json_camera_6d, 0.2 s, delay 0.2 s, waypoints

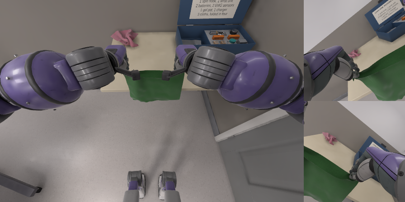R 98 -126 440, 0 21 98, -1 -98 21, 0, tips 15 37 125, 21 49 125, 5 51 125, -13 47 122. L -103 -125 439, 0 21 98, 1 98 -21, 0, tips 16 -38 125, 22 -50 126, 4 -49 125, -12 -47 122. Base. Head 0 60. Camera 1286, 0 -50 -87
{"right": {"position": [0.098, -0.126, 0.440], "rotation": [-1.000, 0.008, -0.002, -0.008, -0.978, 0.210], "gripper": 0.000, "thumb": [0.015, 0.037, 0.125], "index": [0.021, 0.049, 0.125], "middle": [0.005, 0.051, 0.125], "ring": [-0.013, 0.047, 0.122]}, "left": {"position": [-0.103, -0.125, 0.439], "rotation": [1.000, -0.009, -0.001, 0.009, 0.978, -0.210], "gripper": 0.000, "thumb": [0.016, -0.038, 0.125], "index": [0.022, -0.050, 0.126], "middle": [0.004, -0.049, 0.125], "ring": [-0.012, -0.047, 0.122]}, "base": [0.000, 0.000, 0.000], "head": [-0.001, 1.049]}

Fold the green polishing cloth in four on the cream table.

{"right": {"position": [0.098, -0.126, 0.440], "rotation": [-1.000, 0.008, -0.002, -0.008, -0.977, 0.214], "gripper": 0.000, "thumb": [0.017, 0.058, 0.117], "index": [0.020, 0.040, 0.121], "middle": [0.005, 0.046, 0.123], "ring": [-0.013, 0.048, 0.122]}, "left": {"position": [-0.103, -0.125, 0.440], "rotation": [1.000, -0.009, 0.000, 0.009, 0.978, -0.210], "gripper": 0.000, "thumb": [0.017, -0.058, 0.117], "index": [0.019, -0.038, 0.120], "middle": [0.005, -0.044, 0.123], "ring": [-0.012, -0.047, 0.122]}, "base": [0.000, 0.000, 0.000], "head": [-0.001, 1.049]}
